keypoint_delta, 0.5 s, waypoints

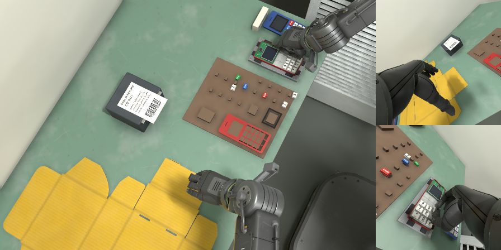R 177 1174 568, 11 99 0, -84 9 54, 0, tips 14 29 91, 15 48 92, 5 36 58, -8 34 51, -18 33 46. L -29 998 168, 0 100 0, 88 0 -48, 81, tips 13 10 103, 18 -89 104, 3 -90 105, -11 -90 102, -24 -88 86. Camera 2010, -9 95 30, 100 9 0

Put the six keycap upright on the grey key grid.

R504512502496501502504500498t500503499i500498498m500500500r500500500l500500501 L500500500
